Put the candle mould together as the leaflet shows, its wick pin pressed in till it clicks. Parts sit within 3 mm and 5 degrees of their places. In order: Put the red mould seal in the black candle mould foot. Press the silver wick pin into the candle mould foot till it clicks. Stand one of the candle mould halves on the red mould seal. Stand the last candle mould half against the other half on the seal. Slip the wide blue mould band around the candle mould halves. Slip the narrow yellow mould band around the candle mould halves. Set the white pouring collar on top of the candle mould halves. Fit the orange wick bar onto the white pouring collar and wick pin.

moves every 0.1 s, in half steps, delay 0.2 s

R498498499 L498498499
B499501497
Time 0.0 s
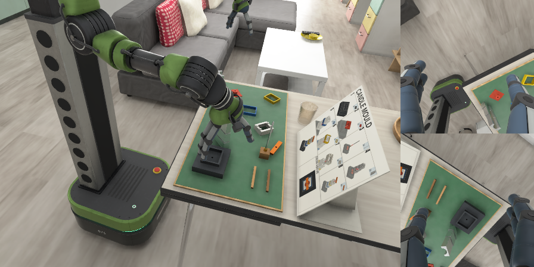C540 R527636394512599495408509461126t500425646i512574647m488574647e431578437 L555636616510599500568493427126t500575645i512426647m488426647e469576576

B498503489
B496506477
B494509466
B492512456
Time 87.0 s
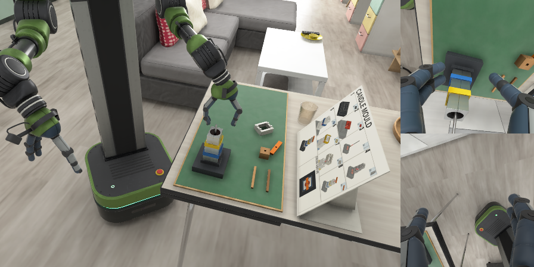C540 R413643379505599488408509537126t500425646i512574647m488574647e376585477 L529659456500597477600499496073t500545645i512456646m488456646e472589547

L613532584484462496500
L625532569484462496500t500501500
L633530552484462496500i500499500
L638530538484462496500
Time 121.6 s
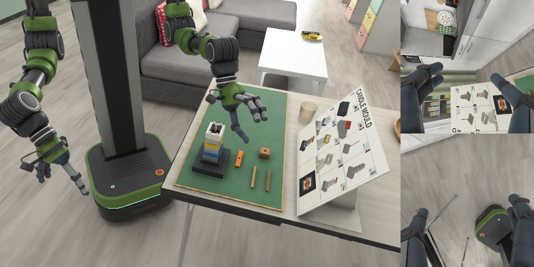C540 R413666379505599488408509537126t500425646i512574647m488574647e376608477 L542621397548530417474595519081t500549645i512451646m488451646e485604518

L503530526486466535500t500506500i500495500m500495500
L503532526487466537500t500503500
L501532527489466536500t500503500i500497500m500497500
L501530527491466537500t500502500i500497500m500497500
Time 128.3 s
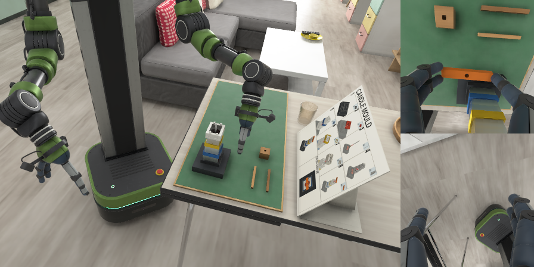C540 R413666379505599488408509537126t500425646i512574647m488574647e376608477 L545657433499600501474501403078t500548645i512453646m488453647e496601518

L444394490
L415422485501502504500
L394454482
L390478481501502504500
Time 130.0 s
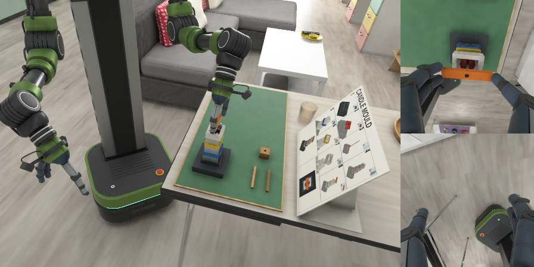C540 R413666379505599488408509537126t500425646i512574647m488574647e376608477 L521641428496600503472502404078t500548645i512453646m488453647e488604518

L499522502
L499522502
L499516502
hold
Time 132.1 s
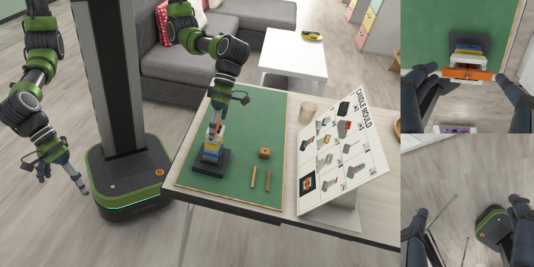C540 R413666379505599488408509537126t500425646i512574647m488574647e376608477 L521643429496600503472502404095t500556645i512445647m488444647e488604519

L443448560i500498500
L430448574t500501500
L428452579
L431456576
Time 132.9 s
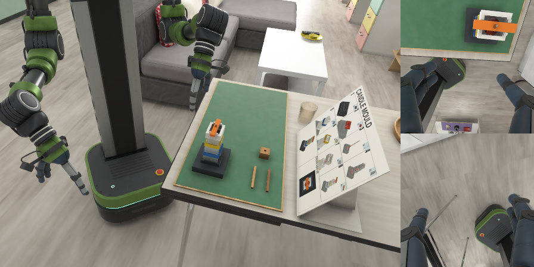C540 R413666379505599488408509537126t500425646i512574647m488574647e376608477 L504629447496600503472502404099t500558645i512443647m488443647e478610533

hold
hold
hold
hold
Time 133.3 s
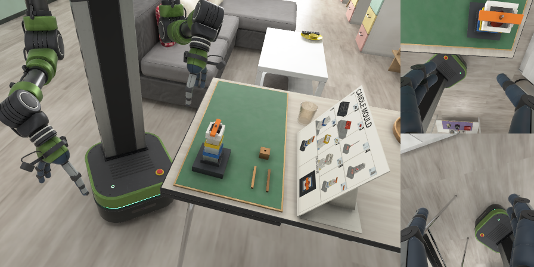C540 R413666379505599488408509537126t500425646i512574647m488574647e376608477 L502628448496600503472502404099t500558645i512443647m488443647e477610534

hold
hold
hold
hold
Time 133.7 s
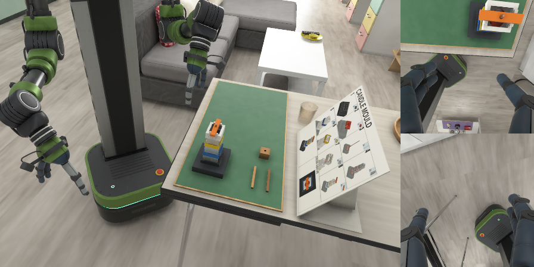C540 R413666379505599488408509537126t500425646i512574647m488574647e376608477 L502628448496600503472502404099t500558645i512443647m488443647e477610534

hold
hold
hold
hold
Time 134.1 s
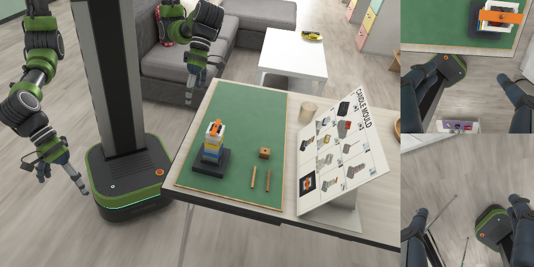C540 R413666379505599488408509537126t500425646i512574647m488574647e376608477 L502628448496600503472502404099t500558645i512443647m488443647e477610534

done
